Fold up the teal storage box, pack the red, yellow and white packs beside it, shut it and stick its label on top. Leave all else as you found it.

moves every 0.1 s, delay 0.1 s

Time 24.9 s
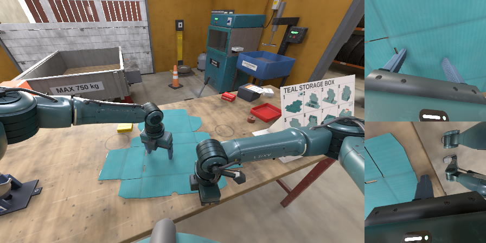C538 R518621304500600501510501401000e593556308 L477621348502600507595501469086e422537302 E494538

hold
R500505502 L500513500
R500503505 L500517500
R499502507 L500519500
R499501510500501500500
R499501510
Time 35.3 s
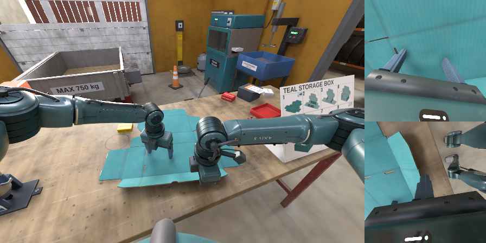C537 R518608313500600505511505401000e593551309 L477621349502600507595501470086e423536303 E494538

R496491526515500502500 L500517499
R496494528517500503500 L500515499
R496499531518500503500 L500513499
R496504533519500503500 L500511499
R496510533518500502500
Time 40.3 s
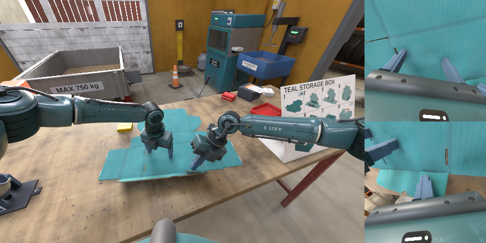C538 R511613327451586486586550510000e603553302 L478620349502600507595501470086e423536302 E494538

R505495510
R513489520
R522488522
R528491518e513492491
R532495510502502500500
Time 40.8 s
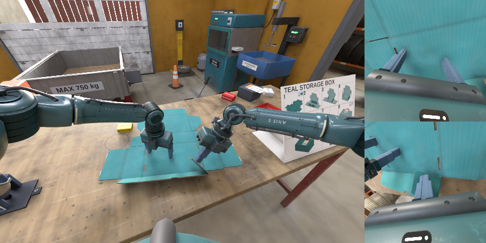C538 R519608335451586486586550511000e606550300 L478620348502600507595501470086e423536302 E494538

R533498506505503499500
R528497520505502493500
R522494540504501486500
R517498552503500481500
R515504554503500480500
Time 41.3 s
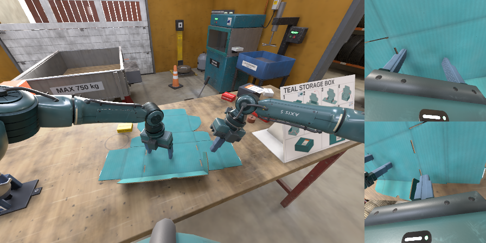C538 R533606349466594494593534511000e605546301 L478620349502600507595501470086e423536302 E494538

R514509554503500481500e458491528
R513512554503500481500
R511517550504500482500
R508520542503500485500
R505515525502500491500
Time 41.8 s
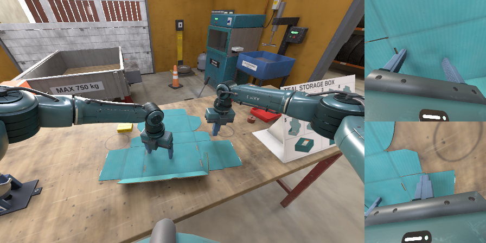C538 R539613374496600499599504512000e582545314 L478621348502600507595501470086e423536302 E494538

hold
R501503502501500499500
hold
hold
hold
R499502501
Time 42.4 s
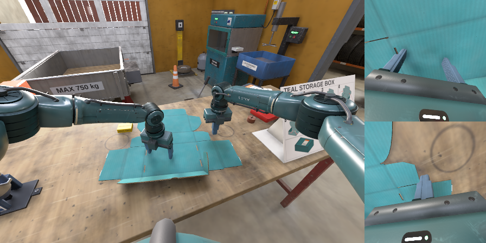C538 R540615376500600500599500512000e579546314 L478621349502600507595501470086e423536302 E494538

hold
R499502501
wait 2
R499511503
R498519504
R498519503
R497512502
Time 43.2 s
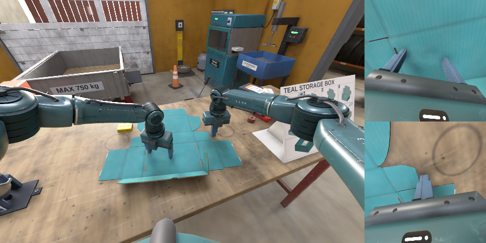C538 R539620377500600500599500512000e577549315 L478621348502600507595501470086e423536302 E494538

R493506500
R488504500
R487502500
R491500500
R493496500
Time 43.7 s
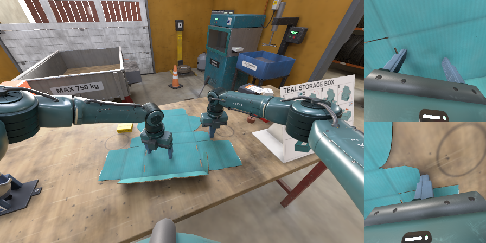C538 R537621377501600500599499512000e575549315 L477621349502600507595501470086e422536302 E494538

R492492500
R491488500
R489486499
R487484499
R484483499
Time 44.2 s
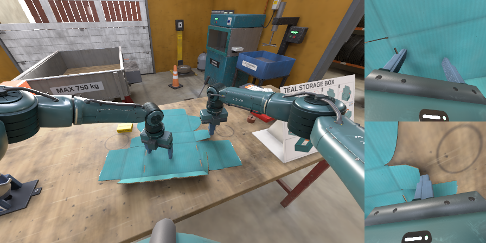C538 R536614377501600500599498511000e575546315 L477621349501600507595501470086e422536302 E494538

R481484498
R477486498
R472492497499500506500
R468500497498500511500
R468506497498499515500 L500511499
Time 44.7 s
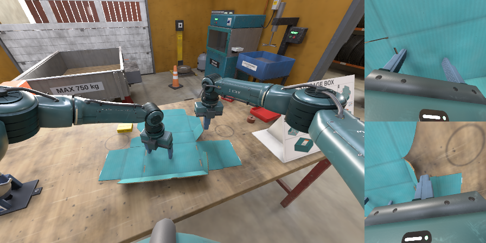C538 R525607375494600499599506512000e572544316 L478621349502600507595501470086e423536302 E494538

R471503498498500517500
R472504497498500517500
R472507497498500518500
R475512498498500518500
R478516499498500516500
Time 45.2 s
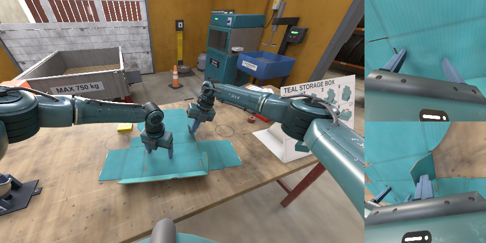C538 R511610374464593496592536511000e574551315 L478621349502600507595501470086e423536302 E494538

R483518499498500511500
R487518499499500507500
R492515500
R496512500
R498507501
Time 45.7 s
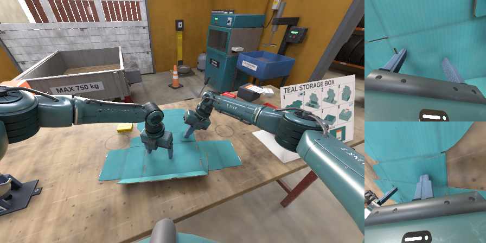C538 R505617373453588495588547510000e572558314 L477621349502600507595501470086e423536302 E494538

R500504501
R503496501
R509486502500500497500
R520478504501500488500
R530478505502500479500
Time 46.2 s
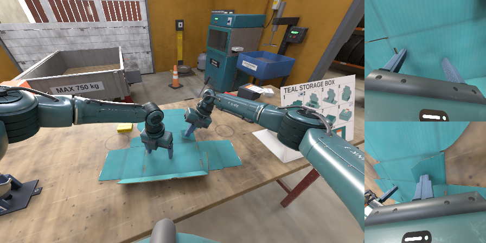C538 R509612373459591495591541511000e574554315 L477621349502600507595501470086e423536302 E494538

R537484506503500475500
R537493506502500477500
R524498505501500486500
R509500503501500494500
hold
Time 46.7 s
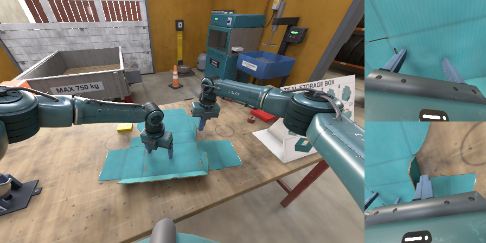C538 R523607375489599499599511512000e573545316 L478621348502600507595501470086e423536302 E494538

hold
hold
hold
R504501485500500499540e518494496 L500500499500502499460
R507500469501500498540e534489491 L497490497499501498460
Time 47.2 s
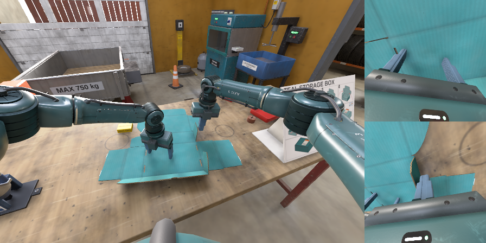C538 R524607373490599500599510512003e576544315 L478620348502600507595500469085e422536301 E494538

R503499460502500497540 L481481492499496493460
R493498462503500497540 L464477486499490487460
R479503469503500496540 L454482480499486483460
R468506478502500496540 L454487477499486482460e435500457
R464507482502500497500 L456494474498487483460e442503452
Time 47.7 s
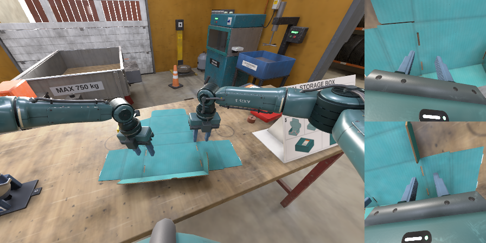C538 R517608355496600505599503512048e581541313 L460611340523597508597478486040e396533287 E494538

R466510483502500497500 L457499471498486483460
R472519485502500498500 L458501468498486483500
R479528487 L461503466498487484500
R489528492 L477509461499491488500
R497521498 L495514455499495494500
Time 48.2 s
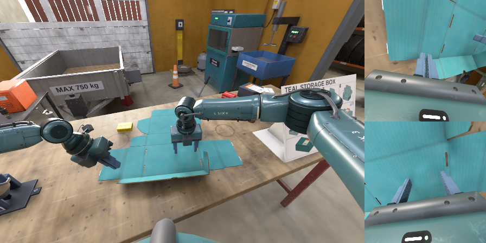C538 R504618348500600507599500512070e571545316 L441612322547587513587451508000e373539257 E494538

R500515501 L515516458499498498500e492503480
R501515501 L527515468
L530511485
L525504500
L513494515
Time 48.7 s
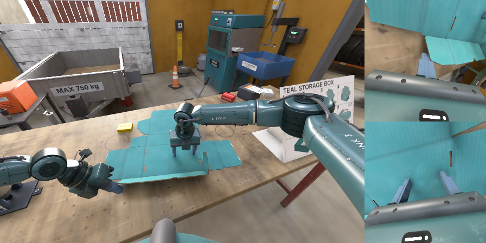C537 R504620350499600508599500512069e571547317 L452618309549586514586450510000e372541257 E494538

L505488527
R500516499 L504486533497502500500
L509486531495503499500
L517487528494504499500e518493532
L520489524493504499500
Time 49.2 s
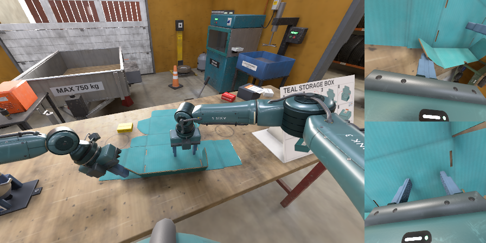C538 R504620349499600507599501512069e571546316 L455610322550586508586450510000e378539267 E494538

L523492520494504499500
L526496515495503499500
L527500508496502499500
L527504502
L524507498499500500500
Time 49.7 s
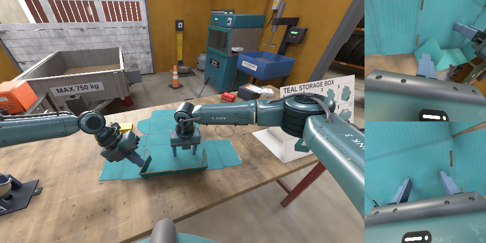C538 R504620349499600507599501512069e571547316 L469609327551586498586450510000e387539281 E494538

L521509494e511498511
L516511493
L511511493
L507510493
L505508495
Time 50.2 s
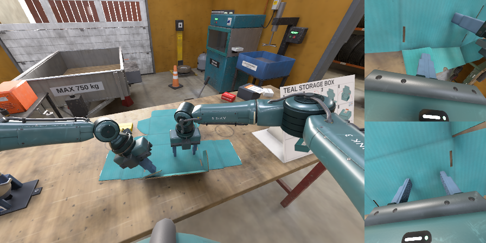C538 R504620349499600507599501512069e571546316 L477613323550586498586450510000e391539284 E494538

hold
L500502501
L492494508
L483486514
L474485514
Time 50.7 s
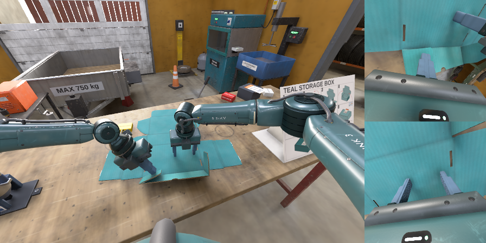C538 R504620349499600507599501512069e571546316 L474611325551586498586450510000e390539283 E494538

L469489510
L467495502502499500500
L468499498504498501500e481496476
L471499511503498507500e494490492
L474497530501499512500e510487511
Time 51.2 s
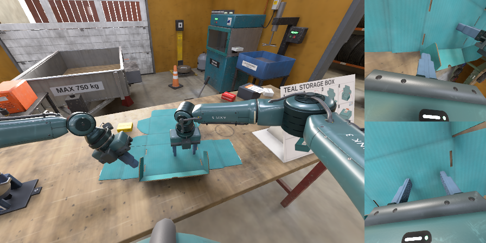C537 R504619350499600508599501512069e571546317 L458607327547588503587453510000e382536274 E494538

L477498541499500515500
L477502541498500516500
L479505542499500516500
L480510541499500515500
L480512542499499515500
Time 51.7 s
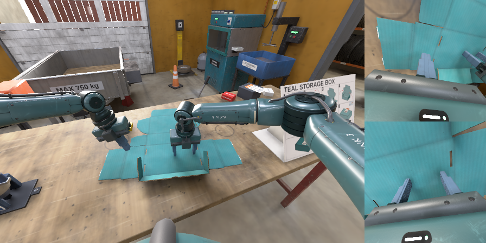C538 R504619349499600507599501512069e571546316 L446607348522598501597478511000e395533287 E494538

L480514541499499515500e535502525
L482517537499500514500
L485520531500500511500
L491515519500500507500
hold
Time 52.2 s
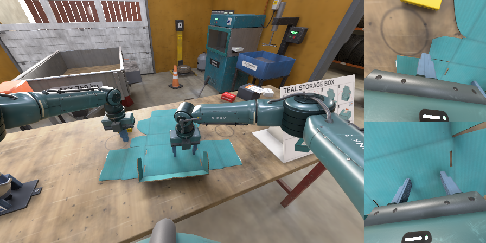C538 R504620349499600507599501512069e571546316 L438615364500600500599500512000e411538298 E494538

hold
hold
hold
hold
L499503503
L499504504
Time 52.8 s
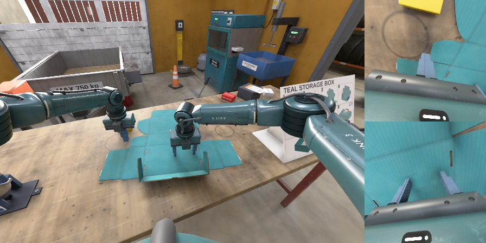C538 R504620349499600507599501512069e571546316 L437615364500600500599500512000e411538298 E494538

L500504503
hold
hold
L498511502
L496520503
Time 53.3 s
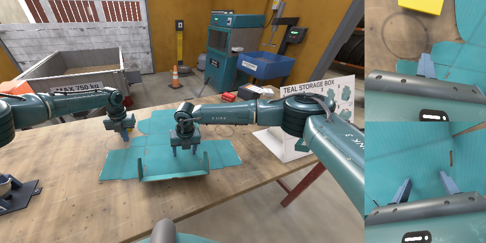C538 R504620349499600508599501512069e571546316 L437617365500600500599500512000e412539298 E494538

L498520503
L502513503
L507506503
L512504503
L511503502
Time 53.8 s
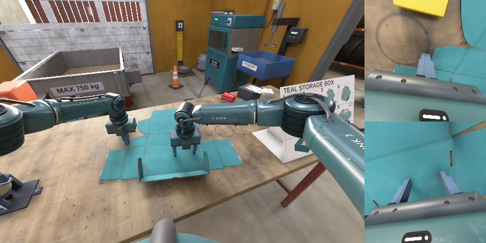C537 R504620350499600508599501512069e571546317 L439621366499600500599501512000e414542299 E494538

L506500501
L506497501
L507492501
L508489502
L510487502e503489501
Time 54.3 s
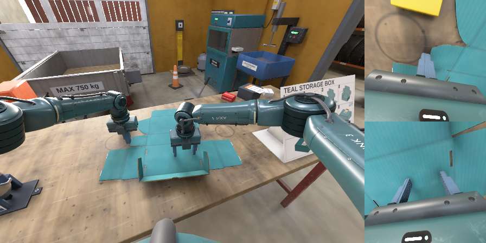C538 R504620349499600507599500512069e571546316 L439618366498600500599502512000e414541299 E494538

L512485502
L515483502
L518484503
L522487503500500497500
L527493504500500493500
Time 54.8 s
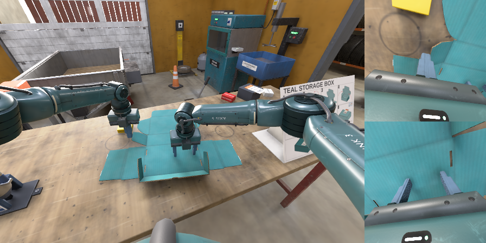C537 R504620350499600508599500512069e571547317 L444609366499600500599501513000e416535300 E494538

L531500504501501489500
L530505504501501486500
L528503505502500484500
L527505505502500483500
L527507505502500482500e496513499
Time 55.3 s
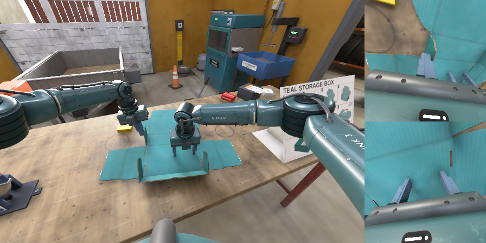C538 R504620349499600508599501512069e571547316 L459609368523597503596476512000e415540300 E494538

L525512505501500482500
L522516504501500483500
L517519503501500488500
L511518503501500494500
L507515503
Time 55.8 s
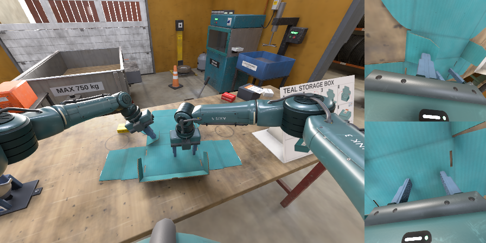C538 R504620349499600507599501512069e571547316 L470617369546589506588454511000e416550299 E494538

L504512502500500499500
L501508502
L499503501
L496495501499500501500
L490485500499500503500
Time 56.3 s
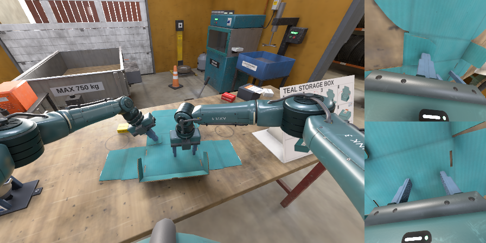C538 R504620349499600507599501512069e571547316 L470618369546588506588453510000e416551299 E494538

L480478499498500511500
L470479498497500520500e500467503
L464486498497500525500e506468503
L462493498498502524540e506476502
L472493498499513515540
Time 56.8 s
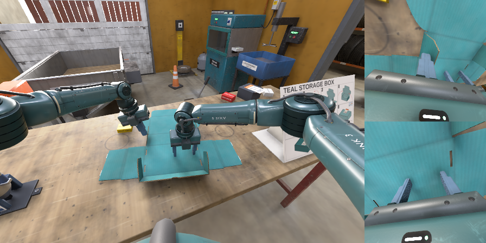C538 R504619349499600508599501512069e571546316 L455608367515599503598485511002e416537300 E494538

L485489500501525507540
L491487501501532503540
L492487500501533502540
L494487500501532502540
L496488501502532502540e500491499
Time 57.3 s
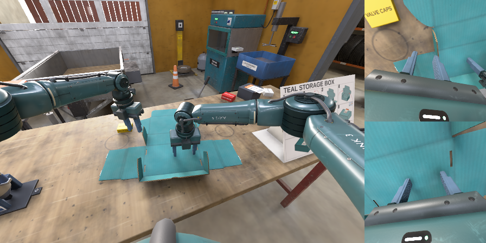C538 R504620349499600507599501512069e571546316 L449601366507600499591493459047e415534299 E494538

L500490501502533501540
L504491501501533501540
L508494500501532502540
L511495501501532502535
L513496501501532502500e510495503
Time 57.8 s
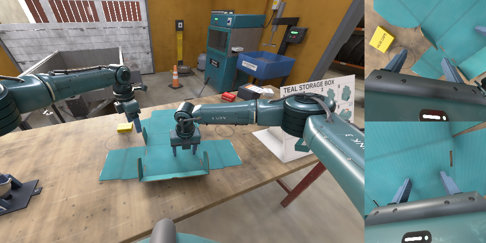C538 R504620349499600507599501512069e571546316 L452595366503600499552497415092e417532300 E494538

L514498501502531502500
L513505501502527502500
L510513501501521501500
L505512502500512500500
L501506502
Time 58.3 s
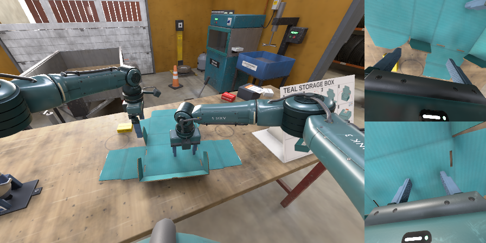C538 R504620349499600507599501512069e571546316 L458598365500600500512500401109e420533301 E494538

hold
hold
L499517501
L498531499
L498529496
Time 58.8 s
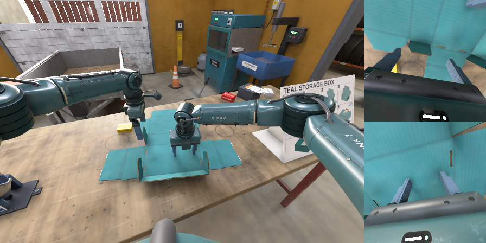C538 R504620349499600508599501512069e571546316 L457604365500600500512500401109e420536301 E494538

L499515494
L501503491e493495498
L501496490
L501493488497500500500
L501492486494500500500
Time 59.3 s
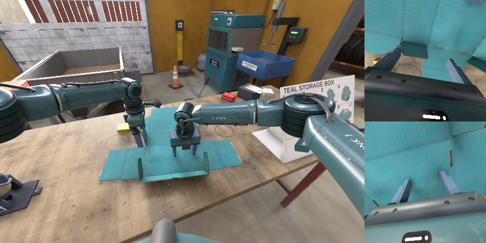C538 R504620349499600507599501512069e571547316 L458605361500600501513501401110e416535300 E494538

L502492484491501499500
L502492482490501499500
L503494480489501499500
L503496478488500499500
L503500477489500499500
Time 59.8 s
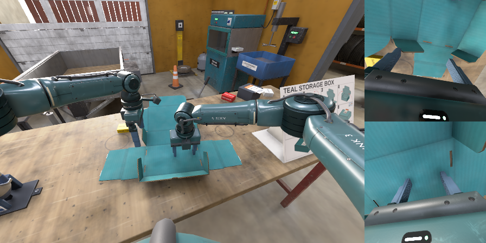C538 R504620349499600507599501512069e571547316 L459598353502599489512489401110e414532299 E494538

L502503477491501500500e496499498
L502506477493501500500e494498497
L502509478493500500500
L501511480
L501513483496500500500
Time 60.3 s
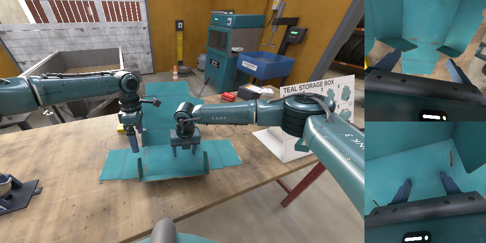C537 R504620350498600508599501512069e570546317 L460597343502599484512484402109e410530297 E494538

L500515485500501500500
L500517487502501501491
L500516492501500501500
L499515497498500500473
L498513502495500500500
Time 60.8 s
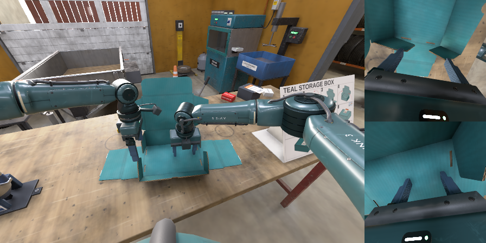C537 R504620350498600508599501512069e571546317 L461600338502599490512490401090e405530294 E494538

L498514504494500500471
L499514506
L498514507498500500474
L498514507499500501500
L498513507501500501484
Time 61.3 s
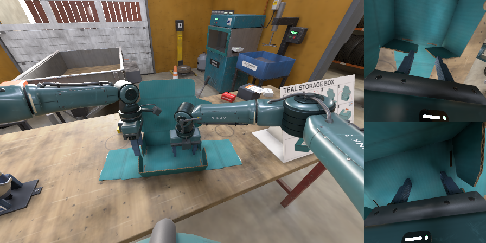C537 R504620350499600508599501512069e571546317 L460603340502599486512486402043e408532296 E494538

L498513507507500501500
L498513507510500502500e494496496
L498515505507500502500e496497497
R501512499499500499460 L498516504502500501500
R504492499498500499460 L498516502
